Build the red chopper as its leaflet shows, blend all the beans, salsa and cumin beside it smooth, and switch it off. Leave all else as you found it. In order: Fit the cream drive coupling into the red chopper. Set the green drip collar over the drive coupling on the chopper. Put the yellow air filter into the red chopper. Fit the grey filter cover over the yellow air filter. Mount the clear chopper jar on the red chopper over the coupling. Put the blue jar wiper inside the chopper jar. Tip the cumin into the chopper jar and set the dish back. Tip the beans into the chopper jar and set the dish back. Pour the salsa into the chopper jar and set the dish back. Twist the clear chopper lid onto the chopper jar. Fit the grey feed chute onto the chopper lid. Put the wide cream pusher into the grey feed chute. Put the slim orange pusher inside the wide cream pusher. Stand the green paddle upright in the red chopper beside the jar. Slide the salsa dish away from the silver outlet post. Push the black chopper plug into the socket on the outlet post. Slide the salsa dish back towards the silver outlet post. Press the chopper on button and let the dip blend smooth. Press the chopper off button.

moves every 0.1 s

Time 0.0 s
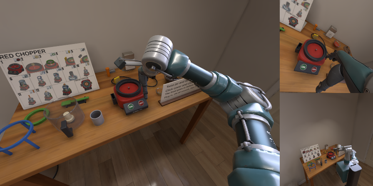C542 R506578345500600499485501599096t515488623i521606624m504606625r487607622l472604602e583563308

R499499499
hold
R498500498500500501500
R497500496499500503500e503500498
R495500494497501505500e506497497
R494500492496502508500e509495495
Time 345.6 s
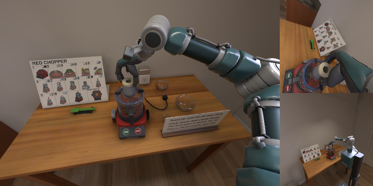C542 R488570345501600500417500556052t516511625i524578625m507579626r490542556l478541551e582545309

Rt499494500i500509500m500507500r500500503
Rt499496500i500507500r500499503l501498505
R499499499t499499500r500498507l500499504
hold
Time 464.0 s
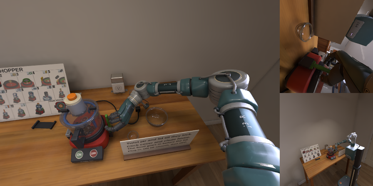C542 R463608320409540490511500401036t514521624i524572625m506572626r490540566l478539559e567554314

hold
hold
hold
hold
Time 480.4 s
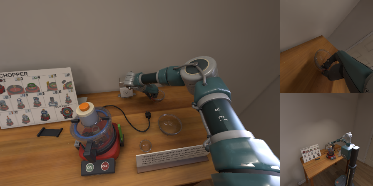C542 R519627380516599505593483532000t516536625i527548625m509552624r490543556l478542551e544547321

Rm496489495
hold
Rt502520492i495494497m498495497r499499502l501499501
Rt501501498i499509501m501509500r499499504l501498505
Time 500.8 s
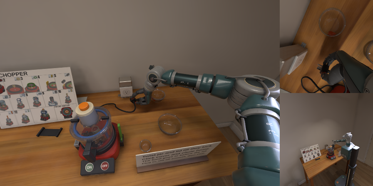C542 R491614365413549507550587506026t515527624i524567625m506568625r490543556l478542551e582554310

R482502513497500525500
R482503513497500524500
R485505513497500523500
R487508513497500521500
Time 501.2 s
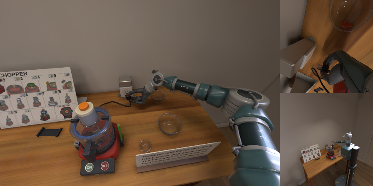C542 R484615371402519505519598502026t515527624i524567625m506568625r490543556l478542551e582566309

R491510513498500517500
R495511511498500513500
R497509507499500508500
R498506504499500505500
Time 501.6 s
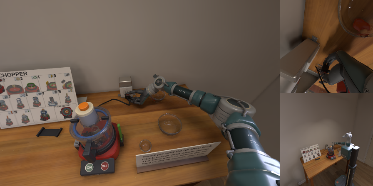C542 R482618375400503504503600500026t515527624i524567625m506568625r490543556l478542551e579577308

hold
R499500499500501501500
hold
hold
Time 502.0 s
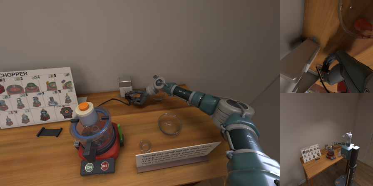C542 R482619376400502505502600500026t515527624i524567625m506568625r490543556l478542551e579578308

Rt505534486i497482494
hold
hold
hold
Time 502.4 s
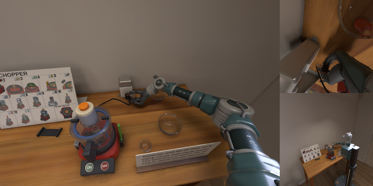C542 R482619376400502505502600500026t515527624i524568625m506568625r490543556l478542551e579578308

hold
hold
hold
hold
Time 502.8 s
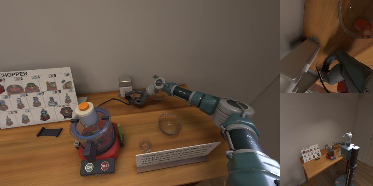C542 R482619376400502505502600500026t515527624i524568625m506568625r490543556l478542551e579578308

hold
hold
hold
hold
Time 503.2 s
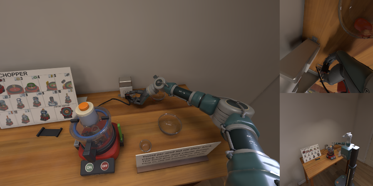C542 R482619376400502505502600500026t515527624i524568625m506568625r490543556l478542551e579578308

hold
hold
hold
hold
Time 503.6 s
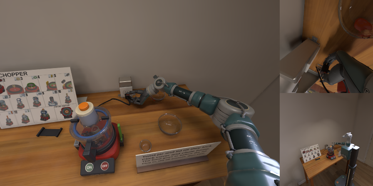C542 R482619376400502505502600500026t515527624i524568625m506568625r490543556l478542551e579578308

hold
hold
hold
hold
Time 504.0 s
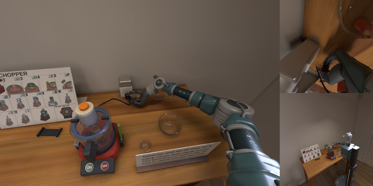C542 R482619376400502505502600500026t515527624i524568625m506568625r490543556l478542551e579578308

hold
hold
hold
hold
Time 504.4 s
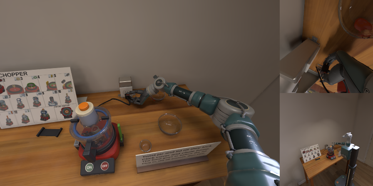C542 R482619376400502505502600500026t515527624i524568625m506568625r490543556l478542551e579578308

hold
hold
hold
hold
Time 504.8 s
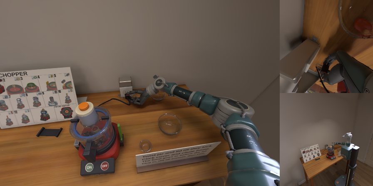C542 R482619376400502505502600500026t515527624i524568625m506568625r490543556l478542551e579578308

hold
hold
hold
hold
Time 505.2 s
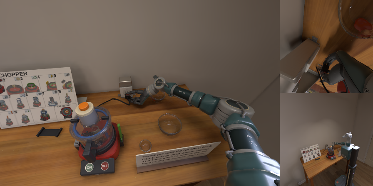C542 R482619376400502505502600500026t515527624i524568625m506568625r490543556l478542551e579578308

hold
hold
hold
hold
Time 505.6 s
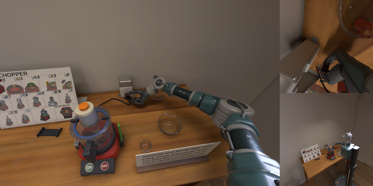C542 R482619376400502505502600500026t515527624i524568625m506568625r490543556l478542551e579578308

hold
hold
hold
hold
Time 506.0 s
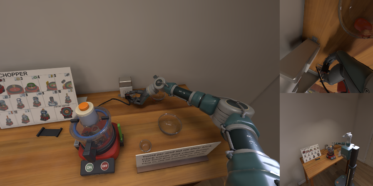C542 R482619376400502505502600500026t515527624i524568625m506568625r490543556l478542551e579578308

hold
Rt503534486i497481494
hold
hold
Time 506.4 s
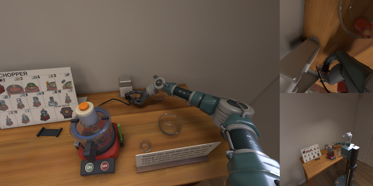C542 R482619376400502505502600500026t515527624i523568625m506568625r490543556l478542551e579578308

hold
hold
hold
hold
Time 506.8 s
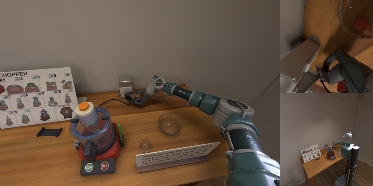C542 R482619376400502505502600500026t514527624i523568625m506568625r490543556l478542551e579578308

hold
hold
hold
hold
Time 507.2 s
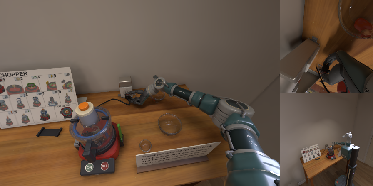C542 R482619376400502505502600500026t514527624i523568625m506568625r490543556l478542551e579578308

hold
hold
hold
hold
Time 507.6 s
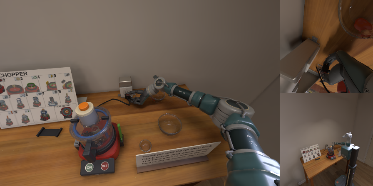C542 R482619376400502505502600500026t514527624i523568625m506568625r490543556l478542551e579578308

hold
hold
hold
hold
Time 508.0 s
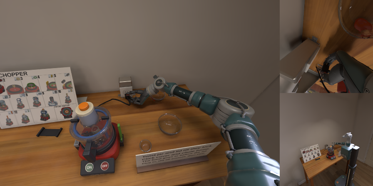C542 R482619376400502505502600500026t514527624i523568625m506568625r490543556l478542551e579578308

hold
hold
hold
hold
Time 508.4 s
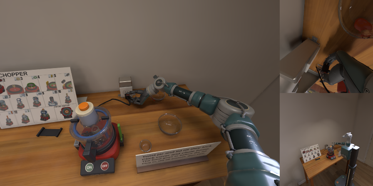C542 R482619376400502505502600500026t514527624i523568625m506568625r490543556l478542551e579578308

hold
hold
hold
hold
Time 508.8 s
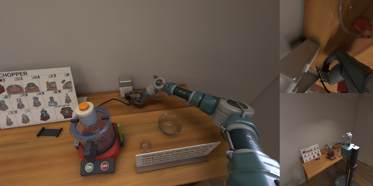C542 R482619376400502505502600500026t514527624i523568625m506568625r490543556l478542551e579578308

hold
hold
hold
hold
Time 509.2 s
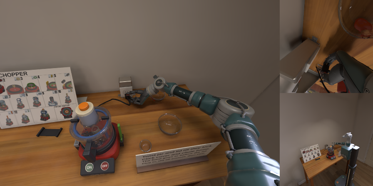C542 R482619376400502505502600500026t514527624i523568625m506568625r490543556l478542551e579578308

hold
hold
hold
hold
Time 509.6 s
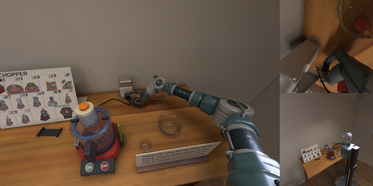C542 R482619376400502505502600500026t514527624i523568625m506568625r490543556l478542551e579578308

hold
hold
hold
hold
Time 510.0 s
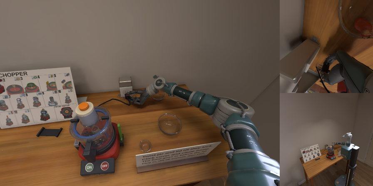C542 R482619376400502505502600500026t514527624i523568625m506568625r490543556l478542551e579578308

hold
hold
hold
hold
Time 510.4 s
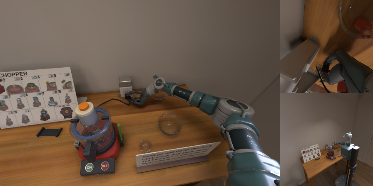C542 R482619376400502505502600500026t514527624i523568625m506568625r490543556l478542551e579578308

hold
hold
hold
hold
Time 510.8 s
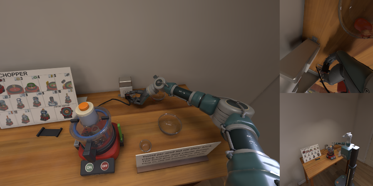C542 R482619376400502505502600500026t514527624i523568625m506568625r490543556l478542551e579578308

hold
hold
hold
hold
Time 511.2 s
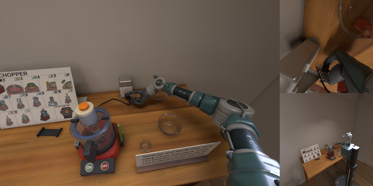C542 R482619376400502505502600500026t514527624i523568625m506568625r490543556l478542551e579578308

hold
hold
hold
hold
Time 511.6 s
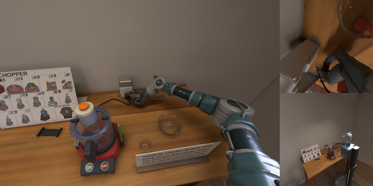C542 R482619376400502505502600500026t514527624i523568625m506568625r490543556l478542551e579578308

hold
hold
hold
Rt504533487i499481493m499484494
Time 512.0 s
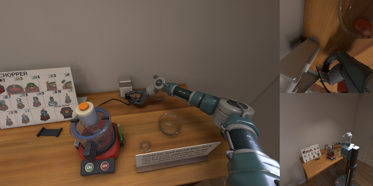C542 R482619376400502505502600500026t514527624i523568625m506568625r490543556l478542551e579578308

hold
hold
hold
Ri497483494
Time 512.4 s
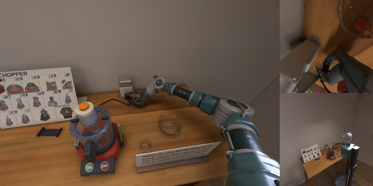C542 R482619376400502505502600500026t514527624i525567625m506568625r490543556l478542551e579578308

hold
hold
hold
Rt505534486
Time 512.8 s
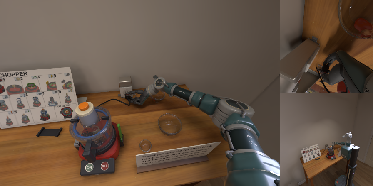C542 R482619376400502505502600500026t514527624i524567625m506568625r490543556l478542551e579578308

hold
hold
hold
hold
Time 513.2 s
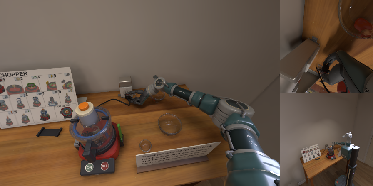C542 R482619376400502505502600500026t514527624i524567625m506568625r490543556l478542551e579578308

hold
hold
hold
R497503502499502501500
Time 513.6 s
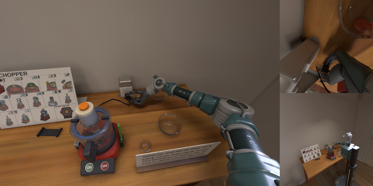C542 R482619376400502505502600500026t514527624i524567625m506568625r490543556l478542551e579578308

R496507505498505502500
R495510507497506502500t506534486i498482493
R496508507497506502500
R497505506
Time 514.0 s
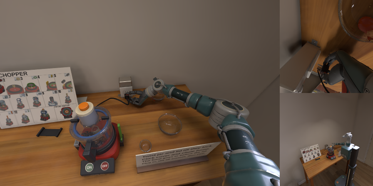C542 R481622379401499513499600496026t515527624i524567625m506568625r490543556l478542551e577580308

R498503504
R498501502t505536485i497481493
hold
hold
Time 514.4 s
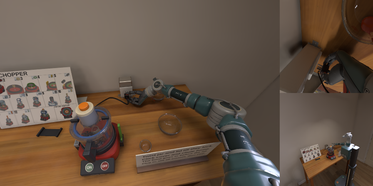C542 R481623380401499513498600496026t515527624i524567625m506568625r490543556l478542551e575581309

hold
hold
hold
hold
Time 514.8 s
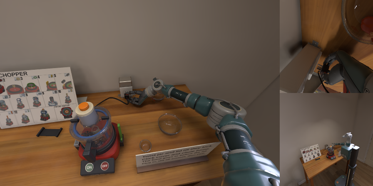C542 R481623380401499513498600496026t515527624i524567625m506568625r490543556l478542551e576581309

hold
hold
hold
hold
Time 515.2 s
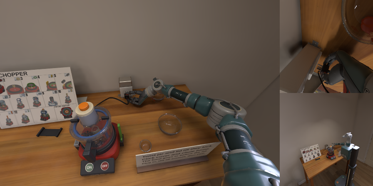C542 R481623380401499513499600496026t515527624i524567625m506568625r490543556l478542551e576581309

hold
hold
hold
hold
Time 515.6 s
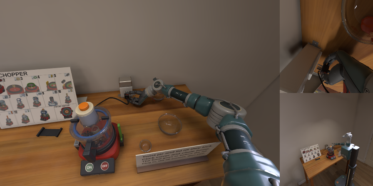C542 R481623380401499513499600496026t515527624i524567625m506568625r490543556l478542551e576581309

hold
hold
hold
hold
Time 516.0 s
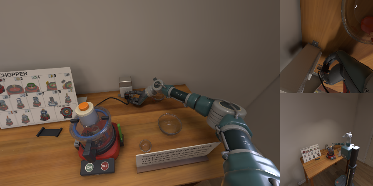C542 R481623380401499513499600496026t515527624i524567625m506568625r490543556l478542551e576581309

hold
hold
hold
hold
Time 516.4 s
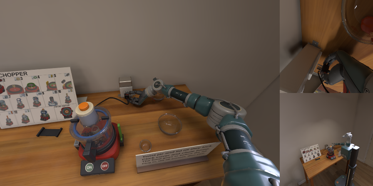C542 R481623380401499513499600496026t515527624i524567625m506568625r490543556l478542551e576581309

hold
hold
hold
hold
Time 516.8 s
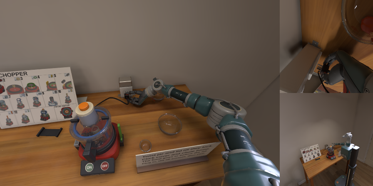C542 R481623380401499513499600496026t515527624i524567625m506568625r490543556l478542551e576581309

hold
hold
hold
hold
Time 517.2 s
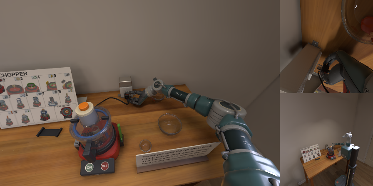C542 R481623380401499513499600496026t515527624i524567625m506568625r490543556l478542551e576581309

hold
hold
hold
hold
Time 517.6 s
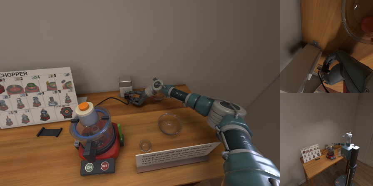C542 R481623380401499513499600496026t515527624i524567625m506568625r490543556l478542551e576581309

hold
hold
hold
hold
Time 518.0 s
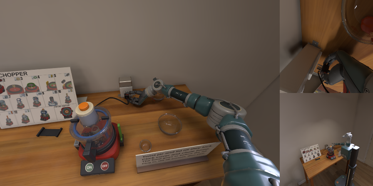C542 R481623380401499513499600496026t515527624i524567625m506568625r490543556l478542551e576581309

hold
hold
hold
hold
